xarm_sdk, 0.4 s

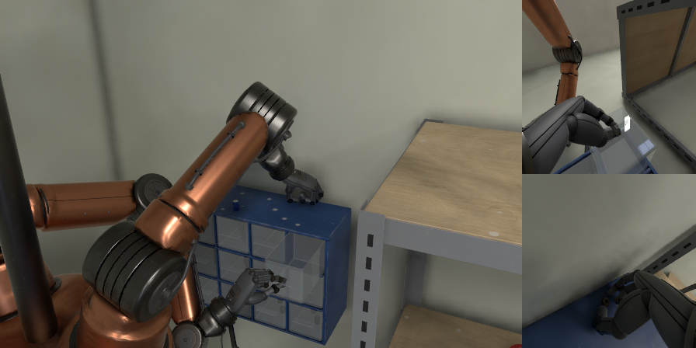R 624 -185 1248, 19 8 -98, 38 -92 0, 12, tips 14 22 91, 15 57 91, 5 36 63, -9 34 55. L 361 -246 1202, 79 -60 -13, -10 8 -99, 0, tips 13 -35 104, 14 -44 105, 6 -38 52, -8 -36 47. Camera -436 -629 1838, 81 43 -40, 46 -89 -2
right.set_servo_cartesian([624.4, -185.1, 1247.9, -179.9, -12.2, 22.6])
right.set_gripper_position(126)
right.move_thumb(14.4, 22.0, 90.6)
right.move_index(14.5, 56.6, 91.1)
right.move_middle(5.3, 36.5, 62.7)
right.move_ring(-8.7, 33.6, 55.5)
left.set_servo_cartesian([360.6, -245.7, 1201.7, -97.5, 0.3, -127.3])
left.set_gripper_position(0)
left.move_thumb(13.1, -34.9, 103.9)
left.move_index(14.1, -43.7, 104.7)
left.move_middle(5.5, -37.8, 52.4)
left.move_ring(-8.4, -35.8, 47.1)

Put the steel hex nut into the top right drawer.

right.set_servo_cartesian([624.9, -184.5, 1247.0, -179.9, -12.2, 22.6])
right.set_gripper_position(53)
right.move_thumb(14.3, 27.1, 90.4)
right.move_index(14.5, 52.6, 91.1)
right.move_middle(5.3, 36.5, 62.9)
right.move_ring(-8.7, 33.7, 55.5)
left.set_servo_cartesian([359.8, -244.8, 1201.1, -97.5, 0.3, -127.5])
left.move_thumb(19.0, -73.0, 76.8)
left.move_index(23.1, -7.1, 74.8)
left.move_middle(5.5, -37.3, 52.6)
left.move_ring(-8.3, -35.2, 47.5)
